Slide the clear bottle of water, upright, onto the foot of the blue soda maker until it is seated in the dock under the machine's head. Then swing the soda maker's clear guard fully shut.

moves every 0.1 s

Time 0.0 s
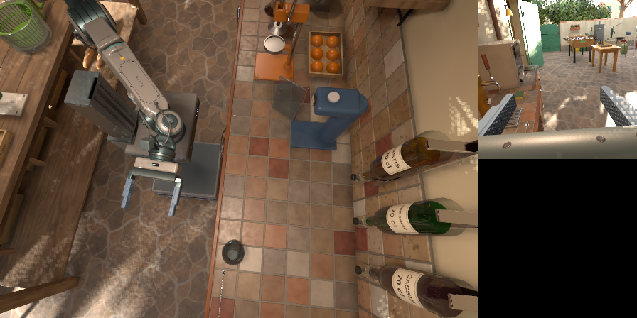C574 R439650264483507402401498517110e398627390

hold
R505504496503497499500
R512509490507493499500
R518515485511489498500
R521519484512488498500
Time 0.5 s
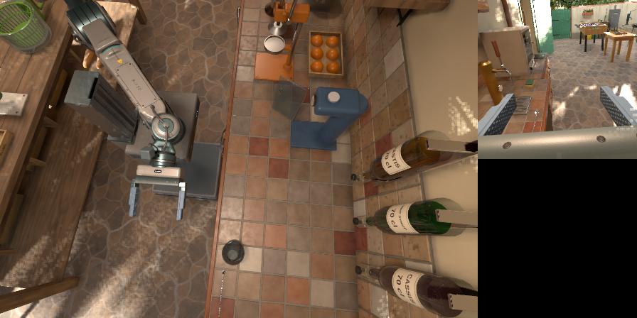C574 R443654260492515402400499508110e399627388

R521523485512487499500
R521527486512487500500
R520530489513486500500
R519533491513486501500
R518537493512486501500
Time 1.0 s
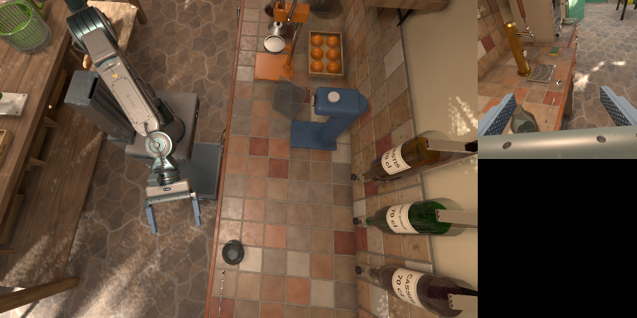C574 R455670253517539409402500482110e401625380

R518542494511486502500
R518546496511486503500
R518548499510486503500
R516548500509486503500
R514546500507488503500
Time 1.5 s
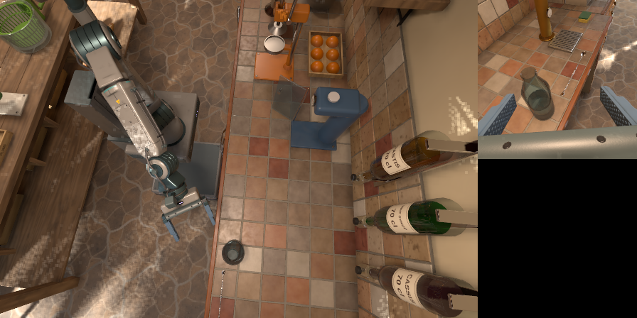C574 R464693251535554424409501458110e407624368

R514546501505489502500
R514548502504489502500
R514551502503490501500
R514552501501491500500e545507472
R514552501499492500500e551511470
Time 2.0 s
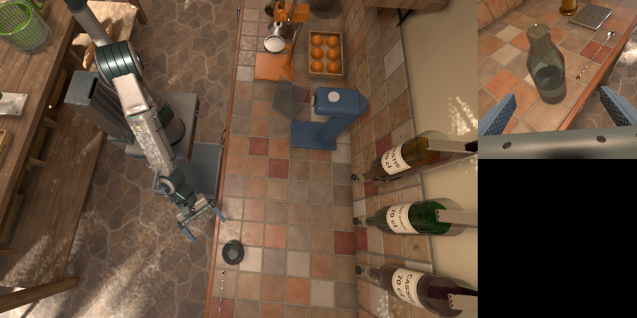C574 R471719251547558434418501443110e423625354

R515550501497493499500
R511546500496495498500
R509535499496497497500
R507523500497498498500
hold
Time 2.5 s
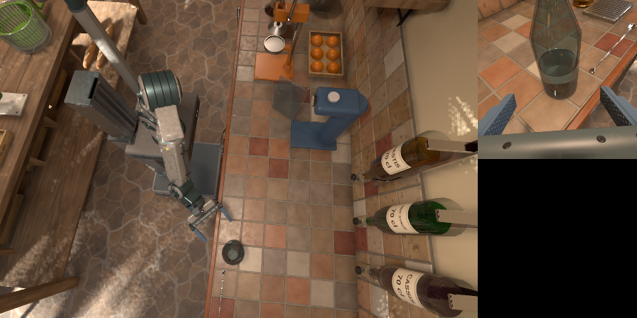C574 R476738251553553434422500437110e446634340

R501503501
hold
R500500500
R502502497500500499500
R508509488498500498500
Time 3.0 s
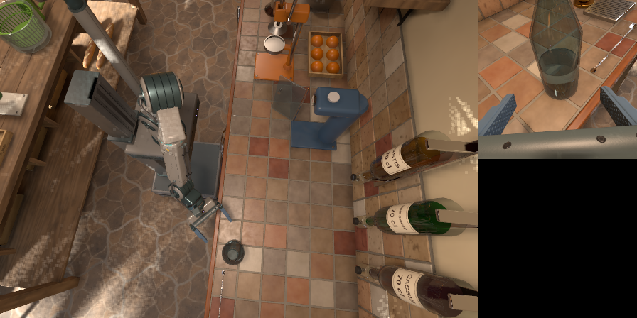C574 R477738251554552434422501437110e448635339

R516515479497500498500
R521518472497500498500
R521516471497500497500
R521513472
R520510474
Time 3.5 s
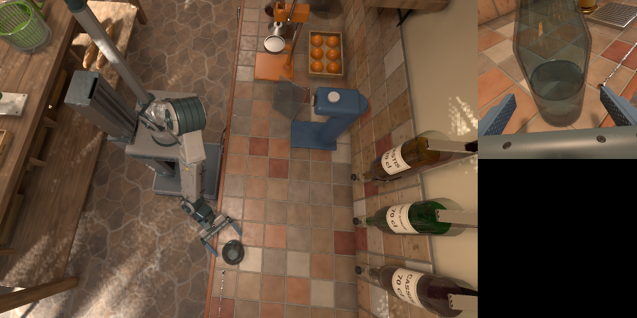C574 R487746236556547432422500437110e461647328

R518506478
R514504483
R510502488
R507501492
hold
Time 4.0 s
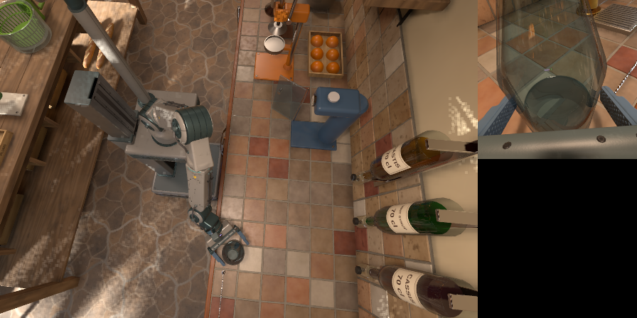C574 R493748229556547432422500437110e465652324

hold
R500499501500500500468
R500499500
R500500500
hold
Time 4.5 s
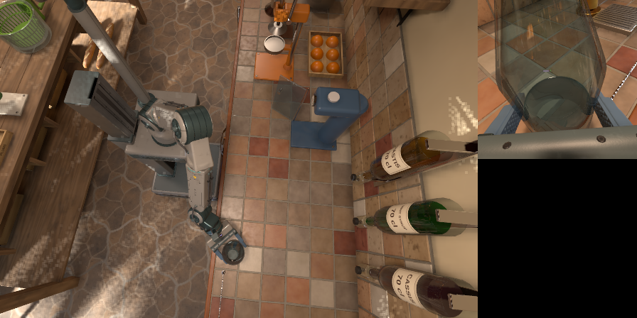C574 R493748229556547432422501437084e465652324

hold
hold
R504493506499498500500
R509486513499495500500
R519482527499490500500
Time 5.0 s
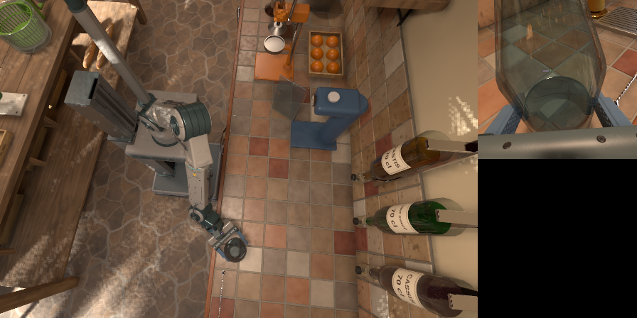C574 R496745233559547434425500433084e464650326

R526483539499487500500
R532488547499484499500e491485518
R535493550500483499500e493488515
R534496551500483500500e495491514
R535497552500483500500
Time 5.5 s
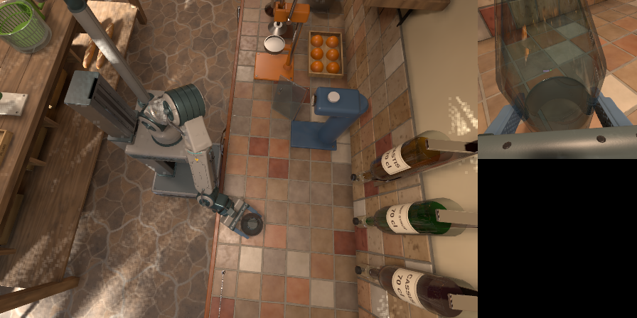C574 R513741257575547453447499415084e461643335

R533498553500483500500
R531498553500483500500
R529499554500483500500
R529499555500483499500
R526500556500483499500
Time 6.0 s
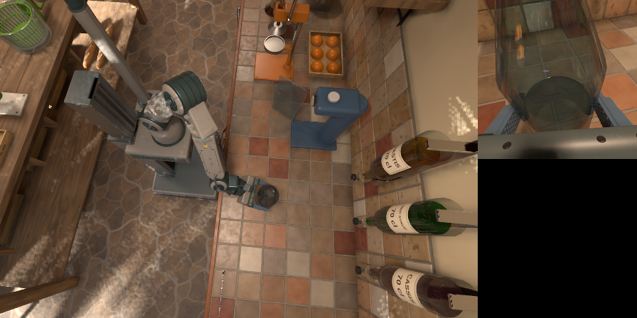C574 R530741285586547478475500403084e461640342

R524500557500482500500
R522499557500483500500
R521499558500483500500
R519499558500483500500
R517499559500483500500
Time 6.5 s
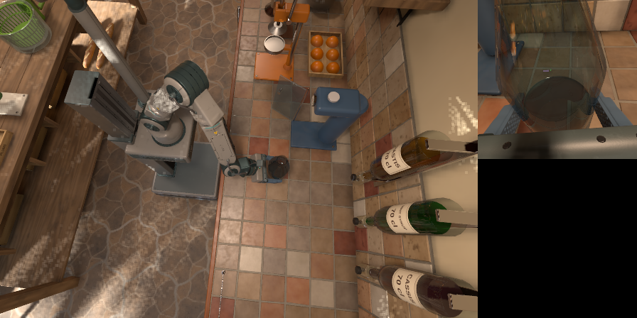C574 R540741312588547502503499400084e462639349

R514499559500483499500
R513500560500483499500
R513500559501483500500
R514499556501484500500
R511498544500487500500
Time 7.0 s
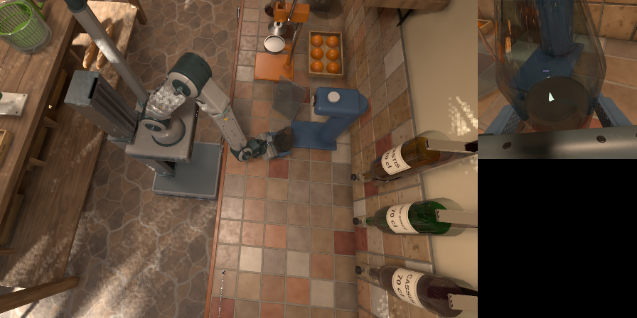C574 R549742345583547531535500406084e464639355

R508498530500491500500
R504498514500495500500
hold
hold
hold
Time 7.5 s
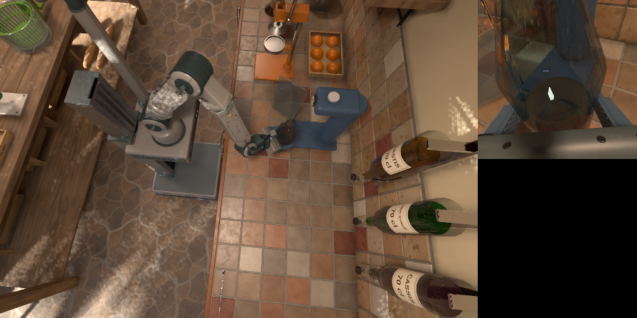C574 R551742351580547536541500409084e465640357

hold
hold
R512499505
R526499511
R534499515
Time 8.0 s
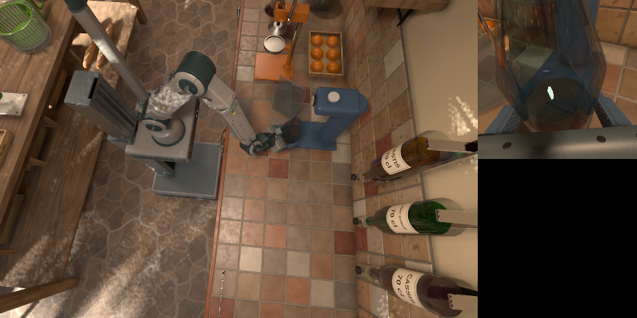C574 R558742354580547536541500409084e467641358

R533499515
R530499514
R529500514501500499500
R526501512
R523501510
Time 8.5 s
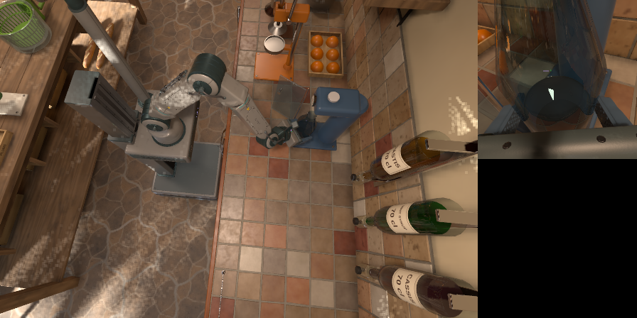C574 R574742360581547536541500409084e475647361

R519502509
R517502508
R513503506
R510502505
R507501504
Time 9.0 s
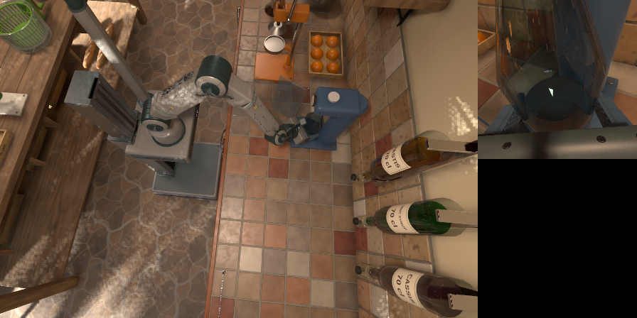C574 R581744364581547536541500409084e479651362

R505500502
hold
hold
R500500500
hold
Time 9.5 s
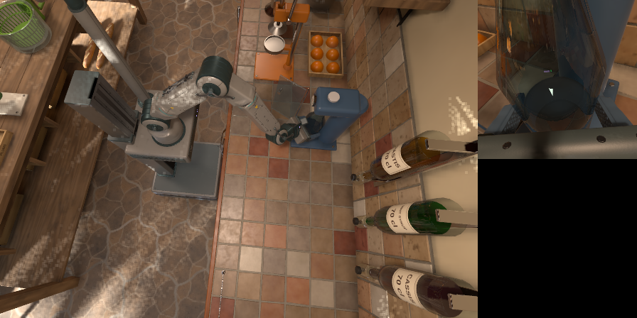C574 R582744364581546536541500409084e480651363

R500501500500501500518
hold
hold
hold
R498500499
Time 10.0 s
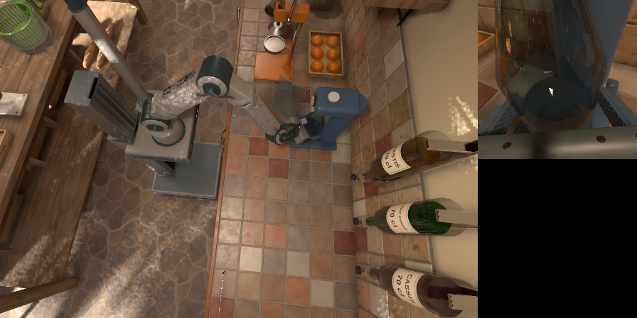C574 R582744364581546536540500408102e480652363

R486497494500499500500
R474492488
R467489484500501500497
R467488484499503501488
R471485488498507504500
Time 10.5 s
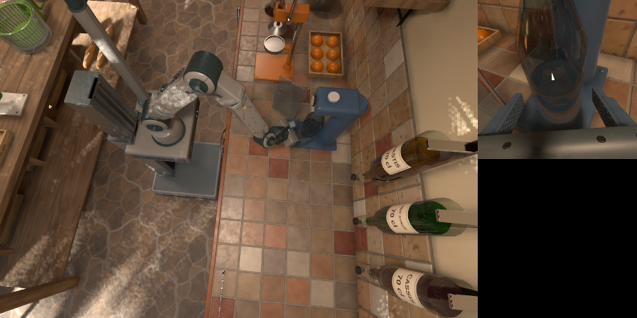C574 R569740358581548533538499407090e472645361

R476480492498511507487
R478476498497514509500
R478475502497515510486
R477475507498516510500
R476475510498517510484
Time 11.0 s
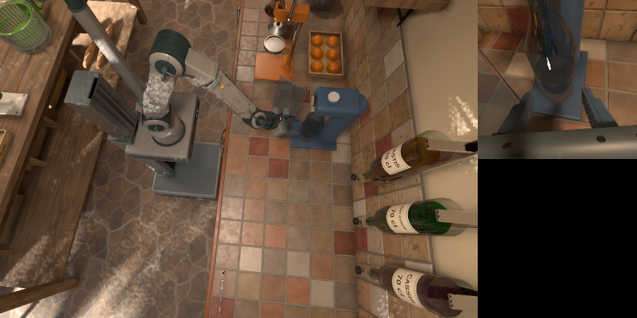C574 R557728358578561510513500401049e452632367

R475476515498517510500
R473476518499517510483
R472475522500517510500
R471475526501517510480
R470476532501516509500
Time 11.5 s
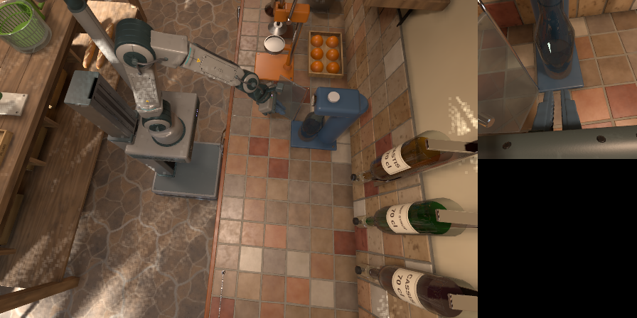C574 R542715370566574488482501402009e431625370

R470476536501516509491
R473476540501515508500
R477479544502514507500
R484482548502512506500
R492485549502511505500
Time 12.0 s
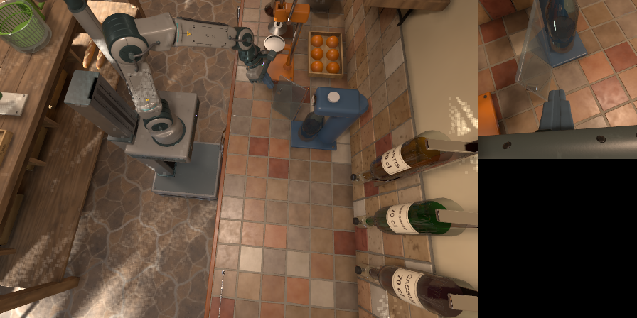C574 R531703393552582476459500409000e425624372

R507491546501509504500
R521497539501508503500
R535503521501506502500e544513514
R540506503501505501500e541513509
R534506489501503501500
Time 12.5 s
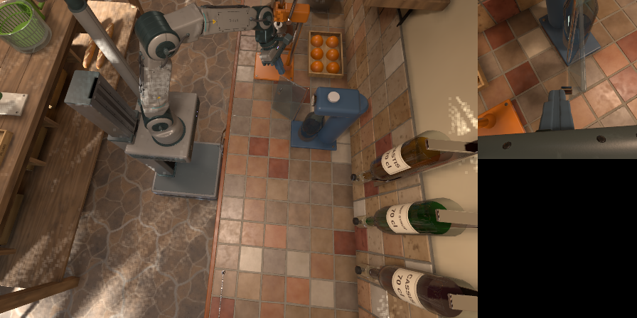C574 R545703404545585472447500415000e443629379

R523504487
R511501491
R504500495500500499500
hold
hold
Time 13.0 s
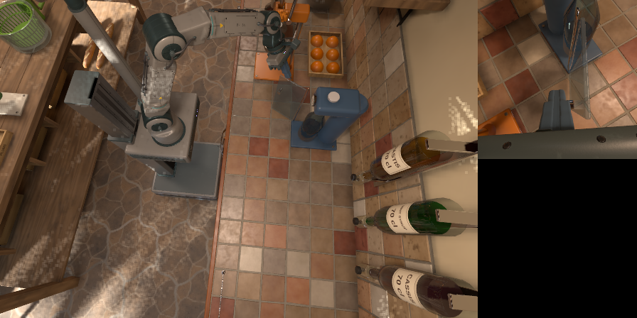C574 R549704401545585472447500415000e447631379

R493500493
R486500484500499501500
R482499475500497501500
R482499471500496500500
R484499466500495500500
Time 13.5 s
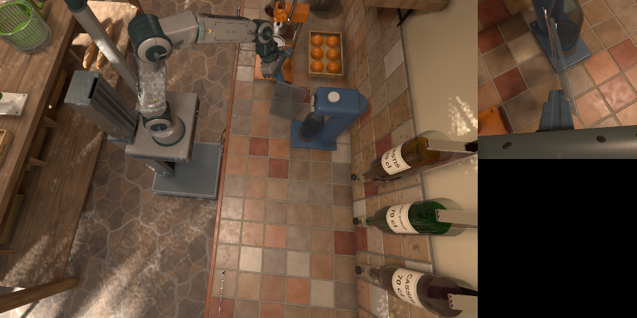C574 R543704392546585473450500413000e439627375

R488499462500493500500
R495500459501493500500
R502500459501493501500
R509500460500493501500
R516500462500493500500
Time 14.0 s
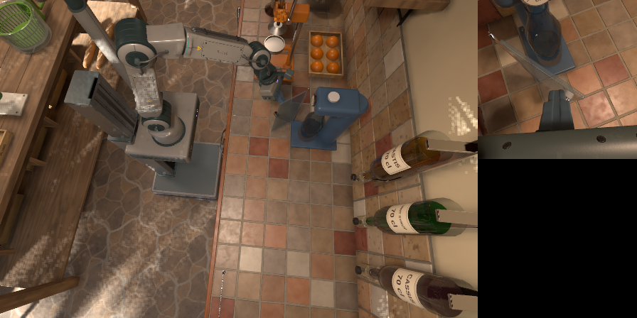C574 R541704372549585480461500408000e431625370

R522501466500493500500
R527501470500493500500
R530500477500493500500
R528500483500494500500
R522500489500496500500
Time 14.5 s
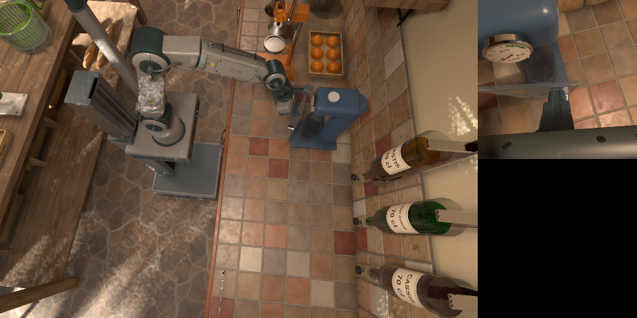C574 R554704358550585485473500404000e441628366

R516500494500498499500
R511500497500498499500
R507500499
R504500499
hold
hold
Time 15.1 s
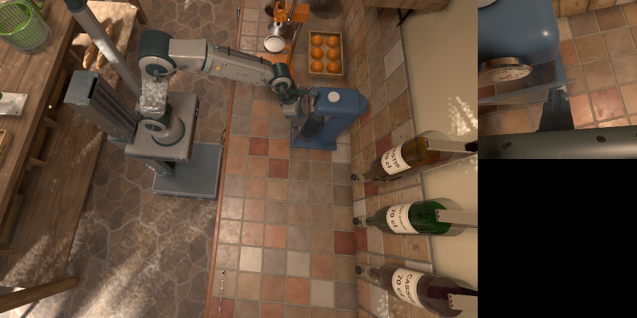C574 R559704356551585487476500403000e445629364

R490494501500500500510
R476488502500500500532
R467485504
R469485504500501500538
R473487503
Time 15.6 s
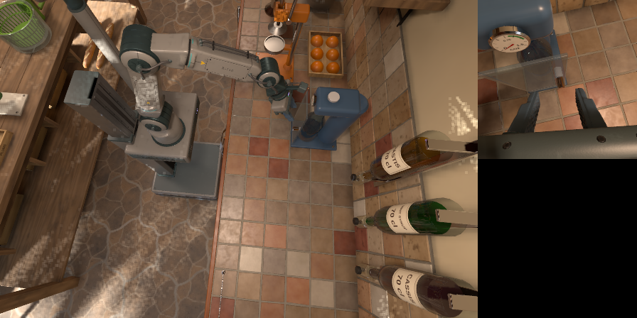C574 R548699357551585487475500403062e434626366

R474487502500500500535
R473486502
R475487502500500500515
R481490502
R487493501
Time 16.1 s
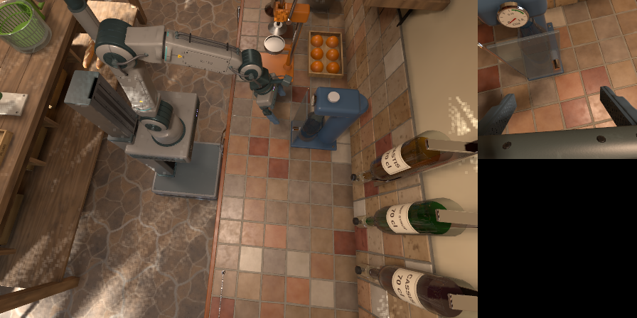C574 R535692358551585487475500403110e420624368

R493497500
hold
hold
hold
hold
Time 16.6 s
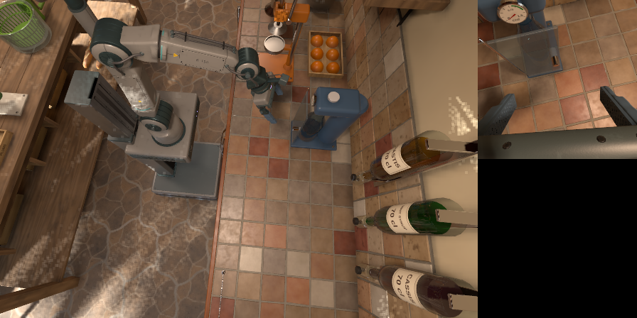C574 R533691359551585487475500403110e418624368

hold
hold
hold
hold
hold
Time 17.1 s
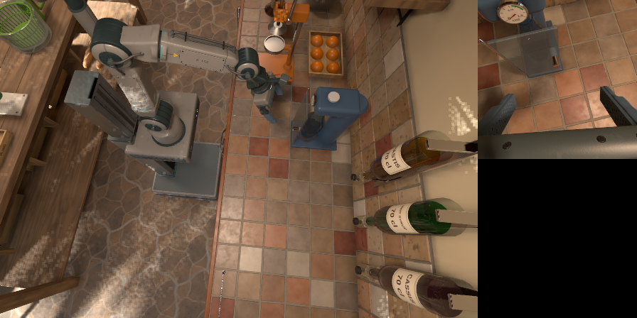C574 R533691359551585487475500403110e418624368

done
